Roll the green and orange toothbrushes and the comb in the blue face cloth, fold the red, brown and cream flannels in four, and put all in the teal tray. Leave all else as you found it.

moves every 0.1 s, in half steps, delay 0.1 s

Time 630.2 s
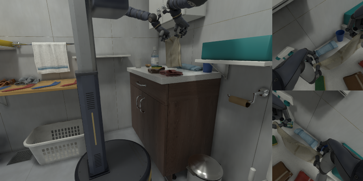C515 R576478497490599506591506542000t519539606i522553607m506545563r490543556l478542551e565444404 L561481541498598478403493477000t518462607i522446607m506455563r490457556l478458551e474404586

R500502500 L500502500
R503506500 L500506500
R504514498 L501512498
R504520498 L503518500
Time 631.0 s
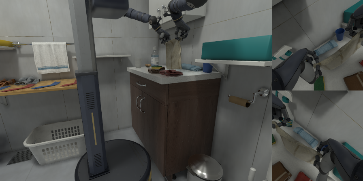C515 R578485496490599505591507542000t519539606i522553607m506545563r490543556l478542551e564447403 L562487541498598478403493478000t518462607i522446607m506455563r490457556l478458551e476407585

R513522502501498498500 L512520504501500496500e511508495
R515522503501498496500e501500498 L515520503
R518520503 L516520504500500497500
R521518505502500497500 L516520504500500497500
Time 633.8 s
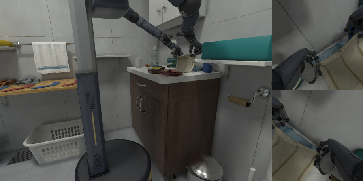C515 R608512505502599511590493542000t519539606i522553607m506545563r490543556l478542551e560451413 L592514550511598481403507478000t518462607i522446607m506455563r490457556l478458551e498425570

R500500500
hold
hold
R496500499 L498500499
R492502497501500498500 L494502498501500498500
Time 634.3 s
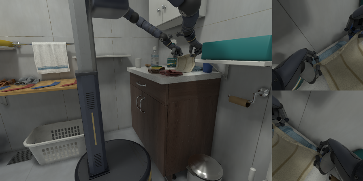C515 R608512505502599511590493542000t519539606i522553607m506545563r490543556l478542551e560452413 L592514550511598481403507478000t518462607i522446607m506455563r490457556l478458551e498425570

R486504495e500502490 L488504496501500496500
R480506493502502497500e498504486 L484506496502500494500
R476508492502502494500 L482508494502500494500
R471512489502500494500 L481510496502500494500
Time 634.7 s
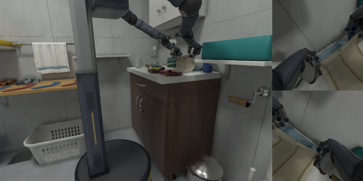C515 R603514503506599512590489541000t519539606i522553607m506545563r490543556l478542551e559453410 L588516549515597482403511478000t518462607i522446607m506455563r490457556l478458551e492429572

R471512489502500494500 L480512493500500493500
R473514490501502496500 L480512493501500491500
R473514493504502495500 L480514493501500491500
R474516491504502495500 L479514495501500491500
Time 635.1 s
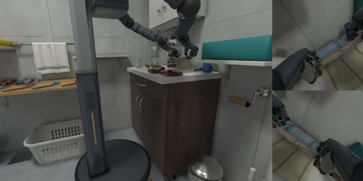C515 R598516501510599514590485540000t519539606i522553607m506545563r490543556l478542551e556457406 L584518547520597483404516478000t518462607i522446608m506455563r490457556l478458551e485437574

R476518492502502494500 L480516493501500491500
R477520491502502494500 L482518494503500492500
R477522494502500494500 L484520496502500494500
R480524493502500494500 L485520494500500493500
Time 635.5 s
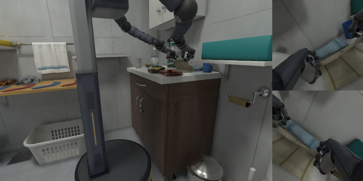C515 R593521499515598515590480539000t519539606i522553607m506545563r490543556l478542551e552461404 L580522546526595485405523478000t518462607i522446608m506455563r490457556l478458551e478444573

R482524494504502495500 L486522495500500493500
R482524494504502495500e488512496 L485524497501500491500
R484526496501502496500 L488524496
R486526495501502496500 L488524496502500494500
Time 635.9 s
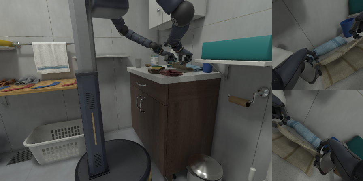C515 R590526498518597517590477537000t519539606i522553607m506545563r490543556l478542551e549464403 L578527545530594486406527479000t518462607i522446608m506455563r490457556l478458551e473451570

R488524496 L492522497502500494500
R490520497502500497500 L492522497501500496500
R491514499 L494512498501500496500
R494510498 L496508499
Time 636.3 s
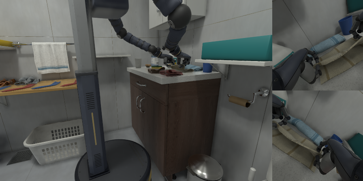C515 R587531498520596518589474537000t519539606i522553607m506545563r490543556l478542551e546467403 L576531545534593486407531479000t518462607i522446608m506455563r490457556l478458551e469457567

R500504500500502500500
hold
R500500500
hold
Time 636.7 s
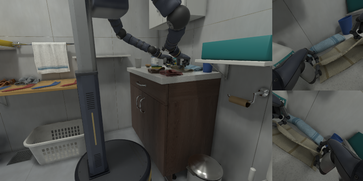C515 R587531498520596518590474536000t519539606i522553607m506545563r490543556l478542551e546467403 L576531545534593486407531479000t518462607i522446608m506455563r490457556l478458551e469457566

hold
R500496500
R500494500 L500498500
R500492500
R500492500 L499498502
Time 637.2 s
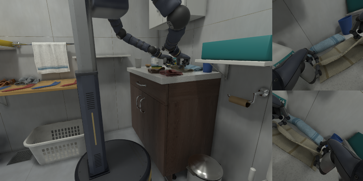C515 R587530498520596518590474536000t519539606i522553607m506545563r490543556l478542551e546467403 L576531545534593486407531479000t518462607i522446608m506455563r490457556l478458551e469457566

R498496499t500503498i498497497m500500503r500499502l500499501 L496498499t500497497i498503497m500500502r500501502l500501501
R495498496t499492501i497508500m500499506r500498507l501499503 L494498498t498509500i496491500m500501507r500501504l500501503e498494506
R494500498t498486501i496517500m500499510r500498506l501498507 L494500498t498517500i496481500m500501507r500502508l501502507
R494500498t499485502i497518501m500499508l500498505 L494498498t499518500i496479500m500500506r500501505
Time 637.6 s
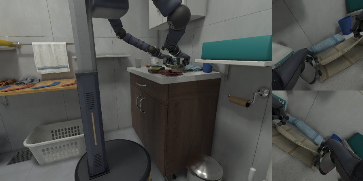C515 R587529497520596518590474536000t518535606i519557607m506544567r490541560l478541553e546467402 L575531545534593486407531479002t517466606i519442607m506456567r490458559l478460553e469457567

R493500500t499489502i497511501m500500506r500500502l500499503 L492500497i497487500m500500506
R494500498t500496500i499504500r500500502l500500502 L493500500t500505500i499496500m500500504r500500502l500500502
R494500498t500499499r500500502 L493500500t500501500l500500502
R492500497r500500502l500500502 L492500497r500500502
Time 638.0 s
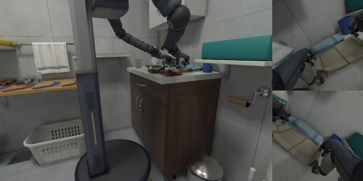C515 R585529497520596518590474536020t517522607i517572608m506544574r490540564l478539558e545467402 L574531544534593486407531479025t516481606i516425607m506456574r490459564l479461559e467457568

R492500497r500500502 L492500497
R494500498 L494500498r500501501
R494500498l501500501 L494500498
R494500498t500497500i500503500 L492500497
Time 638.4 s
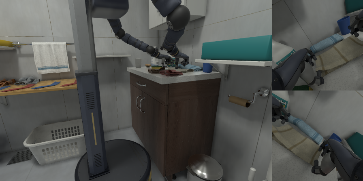C515 R584529497520596518590474536020t517522606i517572608m506544575r490540566l478539559e545468401 L572531544534593486407531479025t517481606i517426608m506456574r490460566l479461560e466457568

R496498499 L494498498
R497494498499500502500i500502500 L494496498
R495490496496500505500 L491492496
R492486497497498508500 L486488495
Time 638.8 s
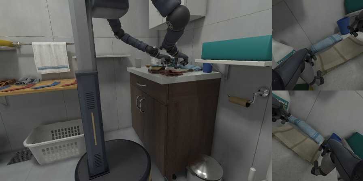C515 R583529496519597517590476536024t517520606i517575608m506544575r490540566l479539560e545467401 L571530543534593486407531479025t517481606i517426608m506456574r490460566l479461560e464457569

R491480496496498509500e517486493 L486482495500500503500
R490478493496498509500 L487478493501502506500
R492474494496496509500 L491474496500504507500
R495472494497494508500 L494472495499506509500
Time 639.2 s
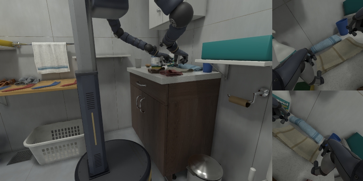C515 R580525495513598514591483538025t517520606i517575608m506544575r490540566l479539560e548464399 L568526542532594486406529480025t517481606i517426608m506456574r490460566l479461560e464452573

R496472492498492506500 L497470498500506510500
R496472492498492506500 L498470496500506510500
R496470492497492508500 L498468496500506510500
R496470492495492506500 L498468496501506513500
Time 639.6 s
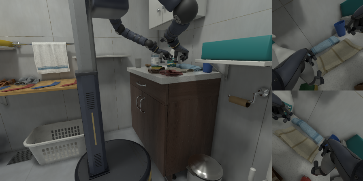C515 R579517493506599513589489544025t517520606i517575608m506544575r490540566l479539560e551461395 L567519541523596485403521485025t517481606i517426608m506456574r490460566l479461560e467443578

R496474492496494505500 L497472498500504510500
R496478495499496504500 L498478499500504507500
R498484496500496503500 L498484499500504507500e516470509
R500490497499496502500 L498488499e513476507
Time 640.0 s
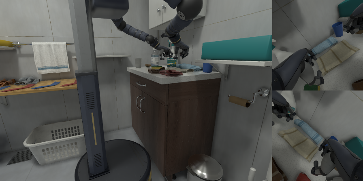C515 R578513492503599512587492548025t517520606i517575608m506544575r490540566l479539560e553459393 L566514541517597485402515488025t517481606i517426608m506456574r490460566l479461560e471436580

Le505490504
R500498500
L500500500
hold
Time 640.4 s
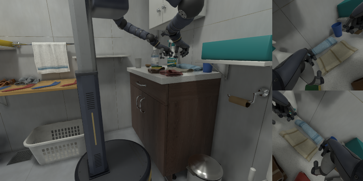C515 R578512492502599511587493549025t517520606i517575608m506544575r490540566l479539560e554458393 L566513541516598485402514488025t517481606i517426608m506456574r490460566l479461560e471434581

hold
R499496494500498500500 L500496497502504501500
R497490488500496500500e508486486 L501492496502508501500
R494482478497492500500 L501482491502512501500
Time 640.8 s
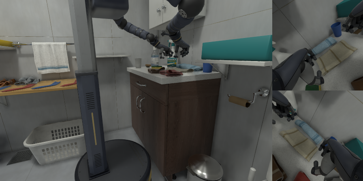C515 R578511491502599511586493550025t517520606i517575608m506544575r490540566l479539560e555457392 L566513540515598485401514491025t517481606i517426608m506456574r490460566l479461560e472433581

R492474470497486500500 L499478487505518504500
R490466463497482500500 L499470484505524504500
R489462457497480500500 L500468483505528504500
R487462456497480500500 L500466483506530505500
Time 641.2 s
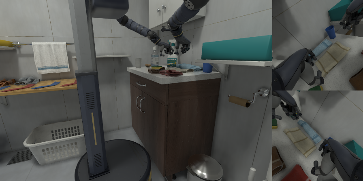C515 R576504483501600509579494561025t517520606i517575608m506544575r490540566l479539560e557451382 L566507537510598486401512508025t517481606i517426608m506456574r490460566l479461560e476424583

R488460459497480500500 L501466481506528505500
R489462460497480500500 L502468480506528505500
R489464460496478499500 L501470478506528505500
R489464460497478500500 L502472477505528504500e547428482
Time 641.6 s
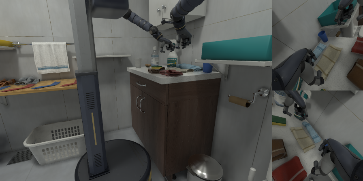C515 R573495472500600506567495574025t517520606i517575608m506544575r490540566l479539560e558442371 L566499532504599490406507533025t517481606i517426608m506456574r490460566l479461560e485409582

R488466462497480500500 L503474475505530504500
R489470467497482500500 L506476475505528504500e555430465
R491474471497482500500 L506478477506524502500e532460476
R491476471497480500500 L506482475504524501500e510496493
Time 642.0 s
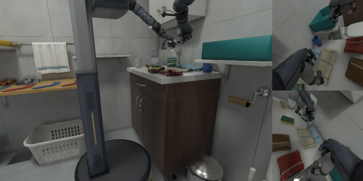C515 R571489466500600504557497582025t517520606i517575608m506544575r490540566l479539560e557434363 L567495528501600493413504549025t517481606i517426608m506456574r490460566l479461560e495396576

R490474473497480500500 L507480470504526501500
R488472472498480499500 L506482467503528502500
R488474472498478499500 L507482466503530502500
R489476470499478502500 L510482465504530501500
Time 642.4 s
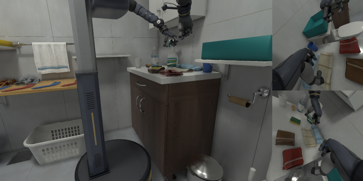C515 R569483460500600503543497590025t517520606i517575608m506544575r490540566l479539560e556427356 L568490521499600496425502566025t517481606i517426608m506456574r490460566l479461560e495401576

R491476471499480502500 L510482463504530501500
R491476471498480499500 L511482464504528501500
R490474473498478499500 L510482465504528501500
R490474473497478500500 L510482465504528501500
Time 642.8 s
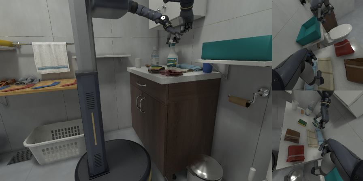C515 R566477452500600502526499597025t517520606i517575608m506544575r490540566l479539560e553420350 L571486513498600501444498583025t517481606i517426608m506456574r490460566l479461560e499405573

R490474473497480500500 L510484465504528501500e530504475
R489476475498480499500e485474479 L510484465504526501500e528500478
R490480476500482500500 L509484470504524501500e524498478
R496484482499486502500 L506490477502518501500
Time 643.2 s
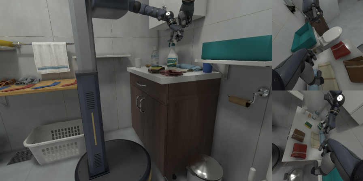C515 R564472447500600501513499599025t517520606i517575608m506544575r490540566l479539560e549415345 L573483506498600504460495591025t517481606i517426608m506456574r490460566l479461560e505405568

R495492489499492502500 L504494488500512500500
R498496496500496500500 L502496494
hold
hold
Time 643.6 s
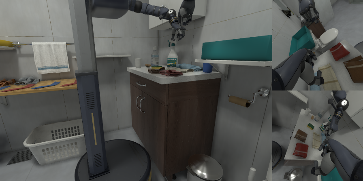C515 R564471446500600500509500600025t517520606i517575608m506544575r490540566l479539560e548414344 L574482504498600504465495593025t517481606i517426608m506456574r490460566l479461560e507406566

hold
L500502500
R500508500e502508501 L500508500e501506498
R500520500e502522501 L499522502e501518498
R500534500e500538500 L499534502e500534500
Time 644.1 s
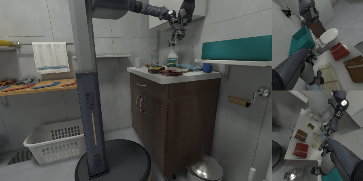C515 R564473446500600500509500600025t517520606i517575608m506544575r490540566l479539560e549416344 L573485504498600504465495593025t517481606i517426608m506456574r490460566l479461560e507408566

R500546500e500546500 L500544500e500546500
R500554500e500550503 L500554500e501552498
R500556500e500550503 L500554500e502552497
R500548500e502544501 L500546500e501546498
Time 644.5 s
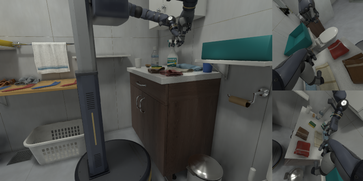C515 R564485446500600500509500600025t517520606i517575608m506544575r490540566l479539560e548426344 L574496505498600504464495593025t517481606i517426608m506456574r490460566l479461560e507418566

R500542500e500542500 L500544500e501544498
R498540499e500542500 L500542500e501542498
R498544499e500542500 L498542499e501544498
R500544500e502544501 L498544499e500544500
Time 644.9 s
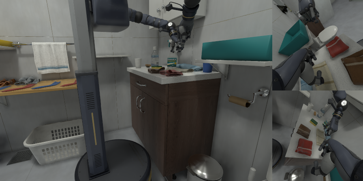C515 R564495446500600500509500600025t517520606i517575608m506544575r490540566l479539560e548436344 L574506504498600504464495593025t517481606i517426608m506456574r490460566l479461560e507428566

R500542500e502544501 L500544500e500544500
R500538500e500544500 L500538500e500542500
R500530500e500540500 L500528500e499536502
R497516500e500524500 L499516502e500520500
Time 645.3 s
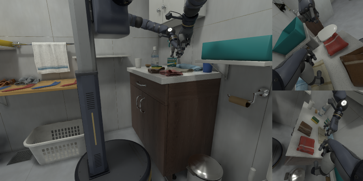C515 R564503446500600500509500600025t517520606i517575608m506544575r490540566l479539560e548445344 L574514504498600504465495593025t517481606i517426608m506456574r490460566l479461560e507437566

R497504500 Le499506502
hold
hold
hold
